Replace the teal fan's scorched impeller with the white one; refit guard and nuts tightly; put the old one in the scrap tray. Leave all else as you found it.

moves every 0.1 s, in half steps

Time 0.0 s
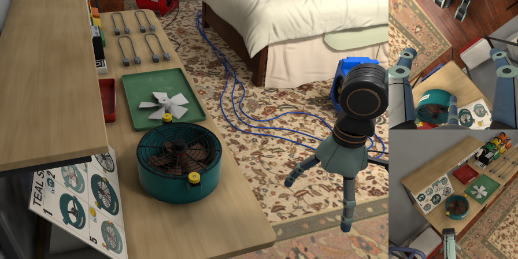C539 R572645375499600499420499440142t500418647i571541647m429541647e647557338

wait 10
R500498500
Re502508499
Re506518499
Re509526499
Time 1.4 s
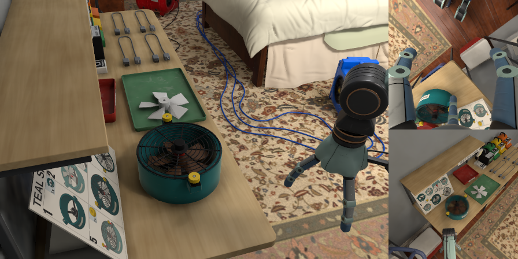C539 R572644375499600499420499440142t500418647i571541647m429541647e647559338

Re509530499
Re510534501
Re510538501
Re508540502
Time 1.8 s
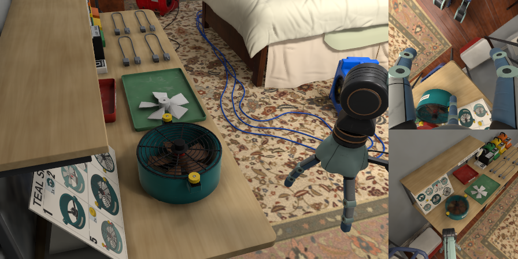C539 R572644375499600500420499440142t500418647i571541647m429541647e649566338

Re508540505
R500500500e508536505
Re505532504
R500502500e502524503
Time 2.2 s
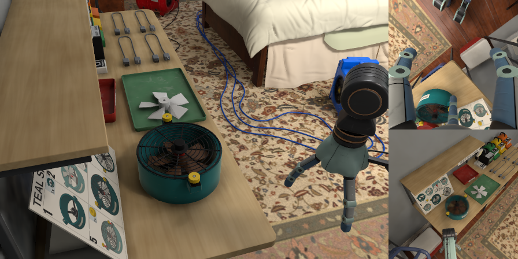C539 R572644375499600500420499440142t500418647i571541647m429541647e651574339

Re499514503
hold
hold
hold
hold
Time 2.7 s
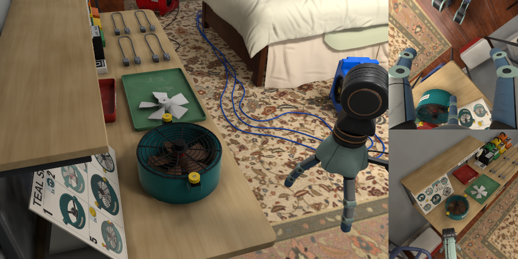C539 R572644375499600499420499440142t500418647i571541647m429541647e651576339

B502498502
B504495505
B507493508
B509491510
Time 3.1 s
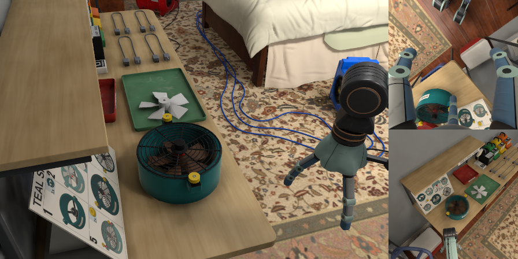C539 R572644376499600499421499439142t500418647i571541647m429541647e651576341

B511489512
B512487514
B515485517
B517482519
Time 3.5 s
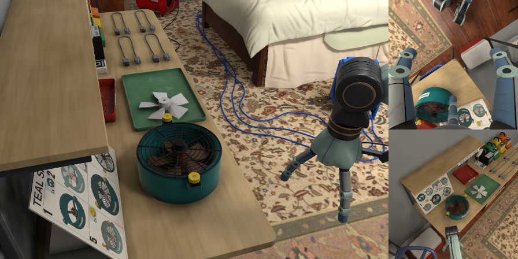C539 R571644381499600500424499435142t500418647i571541647m429541647e652576349

R499500503 B519481521
B521479523
B522477525
B524475527
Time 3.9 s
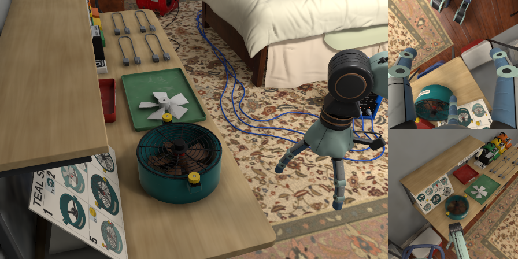C539 R570644389500600499429499430142t500418647i571541647m429541647e653576362

B526474529
B528473530
B530471533
B530469534
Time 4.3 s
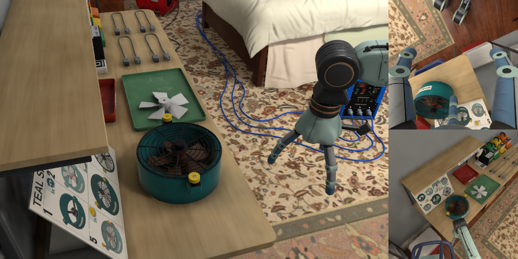C539 R567644399500600499435499424142t500418647i571541647m429541647e652576379

B532468536
B534466537
B535465538
B536465540
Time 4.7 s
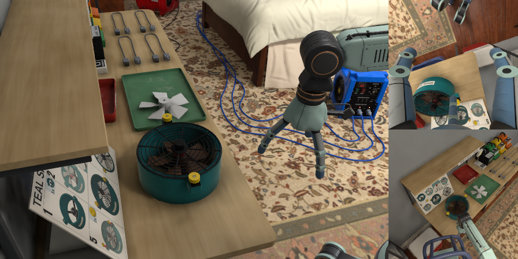C539 R563644408500600499443499418142t500418647i571541647m429541647e650576399

B536464541
B537463541
B538463541
B539462542
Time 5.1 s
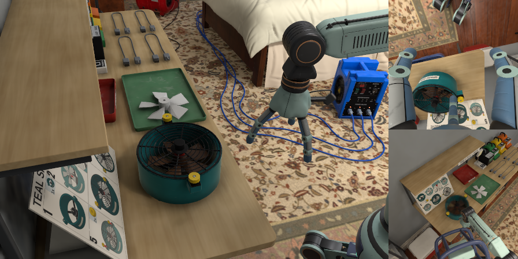C539 R557644421500600499455499411142t500418647i571541647m429541647e644576421

B540461544
B540461544
B540461544
B539462543
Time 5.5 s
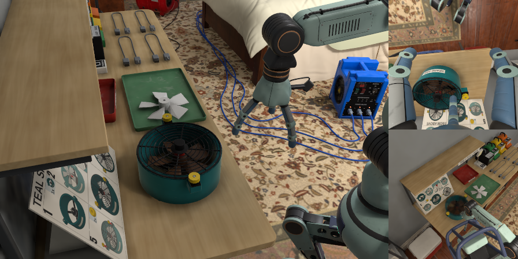C539 R548644433500600499468499405142t500418647i571541647m429541647e635576444

B539462543
B540461544
B540461544
B539461543
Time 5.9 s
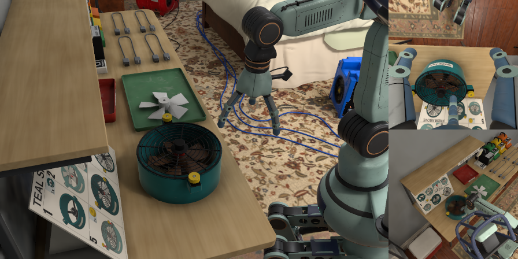C539 R539644442500600499480499402142t500418647i571541647m429541647e624576466

B538462542
B537463542
B537464541
B536465539
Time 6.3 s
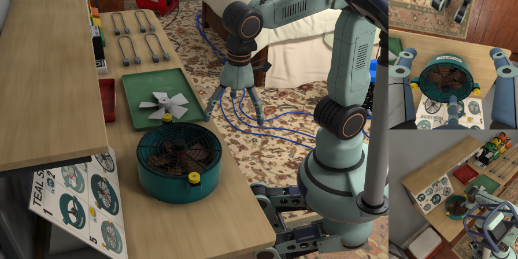C539 R529644451500600499493499400142t500418647i571541647m429541647e610576485

B534466538
B534466538
B533467536
B532468535
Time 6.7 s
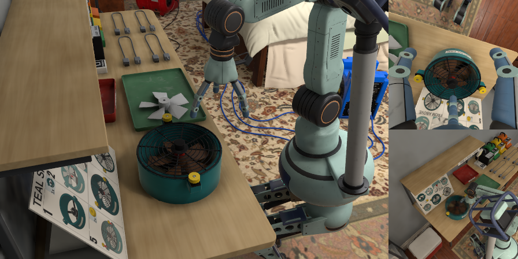C539 R519644457500600499504499400142t500418647i571541647m429541647e595576500

B529470533
B528471532
B527473530
B525475528
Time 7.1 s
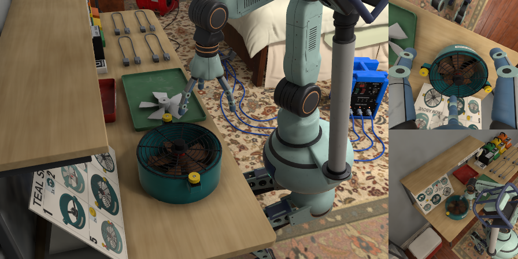C539 R511644461500600499512499401142t500418647i571541647m429541647e582576512

B523477526
B522478524
B520480522
B518482520
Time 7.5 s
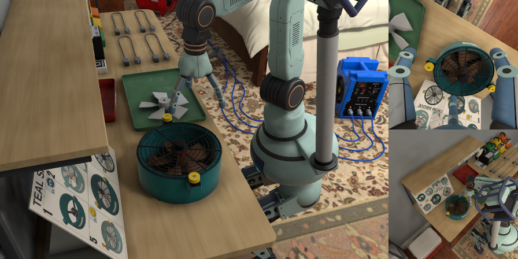C539 R504644464500600499520499402142t500418647i571541647m429541647e571576520

B516484518
B514485516
B512487513
B509490511
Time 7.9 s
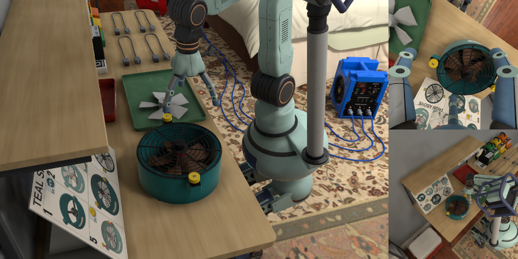C539 R498644466500600499525499403142t500418647i571541647m429541647e563576525

B507493508
B505495506
B503497504
hold
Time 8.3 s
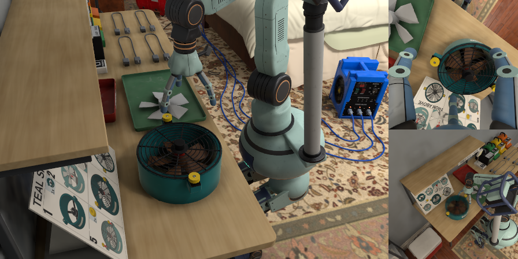C539 R497644466500600499526499404142t500418647i571541647m429541647e560576526

hold
hold
hold
R498500501500504500500t500501500i499500500m501500500
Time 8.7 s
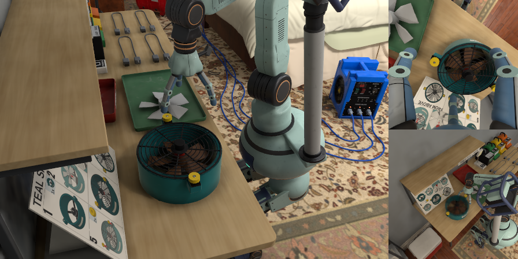C539 R497644466500600499526499404142t500418647i571541647m429541647e560576526

R487500505500530500500t500512500i490494500m510494500
R478502511500560500500
R477502512500586500500t500511499i491495499m509495499
R482502508498600501500t500507499i491495499m509495499
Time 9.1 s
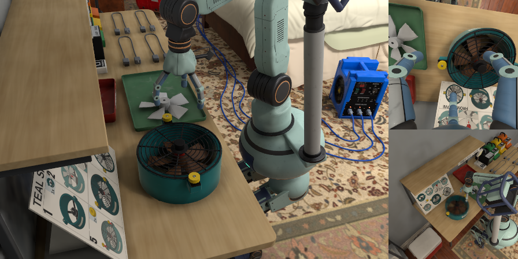C539 R493645468500600499477499403122t500431647i560534647m440534647e559576525

R483502507499608503500t500506500i490495500m510495500
R485504506501608502500t500505500i490494500m510494500
R487504505500606500500t500506500i489494500m511494500
R487504505498610501500t500507500i490494500m510494500
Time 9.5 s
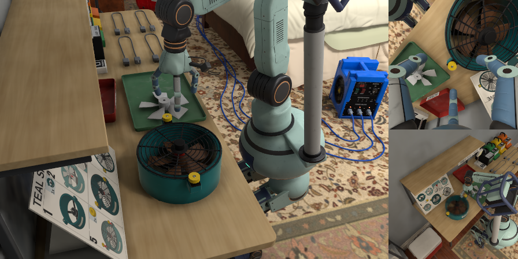C539 R490646469499600499413499450098t500439646i547528647m453528647e558576524

R488504507498608501500t500508500i490494500m510494500
R490506506500606500500t500508500i490494500m510494500
R489506504500608500500t500509500i490494500m510494500
R489506504501608502500t500509500i490494500m510494500
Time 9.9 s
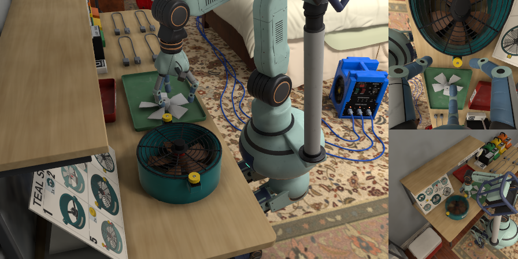C539 R487647470499600500404499528073t500449646i536521647m464521647e557576522

R490506506499610503500t500510500i490494500m510494500
R491508505498608501500t500512500i496497500m504497500
R490508503498606501500t500512500i496497500m504497500
R490510503500608500500t500512500i497498500m503498500
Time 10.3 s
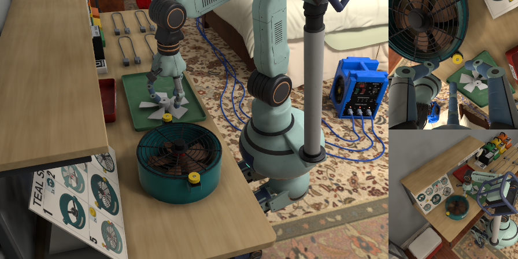C539 R485648471499600500454500589053t500463647i529516647m471516647e556577521

R491512505500608500500t500503499i493496498m507496498
R491514505500608500500t500513496i480489492m520489492
R492514502498610501500t500504499i495498499m505498499
R492518502499606503500t500513496i488494495m512494495
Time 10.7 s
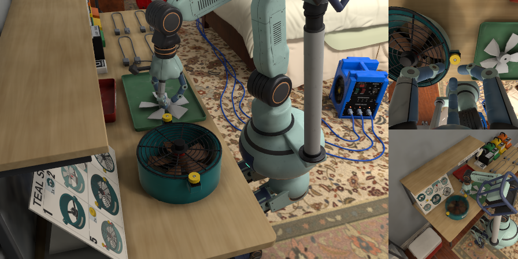C539 R483652472500600500534500594028t500473644i517510643m483510643e555577520

R495524503501586502500t500496502i511506504m489506504
R497526502500562500500
R498518501500536500500t500493503i511506504m489506504
hold
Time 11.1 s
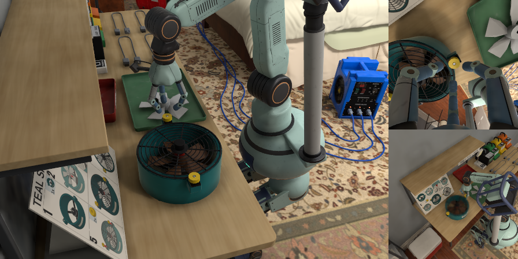C539 R483656473500600500567500574043t500470646i525515646m474514646e554577520

hold
R500500500500500500500
R500502500
R501516502
R501530502t500505500i496498500m504498500
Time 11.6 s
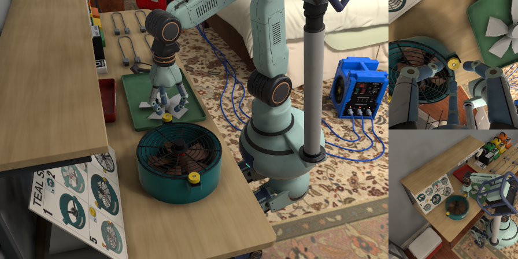C539 R483658473500600500568500574045t500469646i526515646m474515646e554577519

R499538503
R499540503
R501532502t500505499i493496498m507496498
R500522500t500504500i496498500m504498500
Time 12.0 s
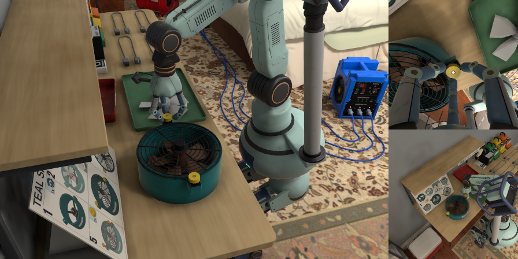C539 R483665473500600500568500574034t500475646i522513646m478513646e552577518

R500512500t500504500i496498500m504498500
Rt500504501i502501501m502499501
Rt500504500m503498500
Rt500505500m504498500
Rt500502499i498499499m502499499
